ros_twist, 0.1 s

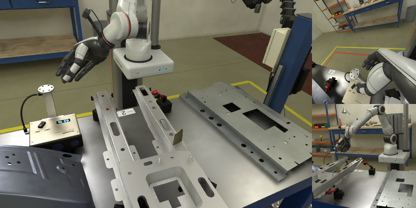R 467 -446 951, 25 -72 -65, -96 -10 -26, 69, tips 21 22 176, 30 112 178, 6 112 177, -18 113 173, -39 115 155. Camera 1298 -472 1373, -74 36 -57, 41 91 6

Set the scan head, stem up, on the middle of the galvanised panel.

twist: {linear: {x: 0.002, y: 0.008, z: -0.002}, angular: {x: 0.02, y: -0.06, z: 0.03}}
gripper: {position: 0.069}
thumb: {thumb_x: 0.000, thumb_y: 0.000, thumb_z: 0.000}
index: {index_x: 0.000, index_y: 0.000, index_z: 0.000}
middle: {middle_x: 0.000, middle_y: 0.000, middle_z: 0.000}
ring: {ring_x: 0.000, ring_y: 0.000, ring_z: 0.000}
little: {little_x: 0.000, little_y: 0.000, little_z: 0.000}
